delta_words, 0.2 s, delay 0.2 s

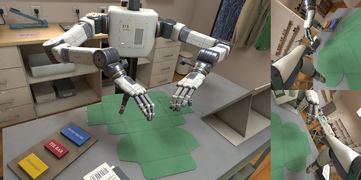R 42 412 485, 10 93 -34, 89 -24 -39, 96, tips 15 -12 123, 21 106 124, 4 106 125, -13 107 122, -28 104 102. L 226 413 558, -3 93 -36, 78 24 57, 96, tips 15 12 123, 21 -106 124, 4 -106 125, -13 -107 122, -28 -104 102. Base. Camera 562, 5 54 84, 100 -10 0

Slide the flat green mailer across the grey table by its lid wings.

R down 36t500500500 L down 35 B500500500
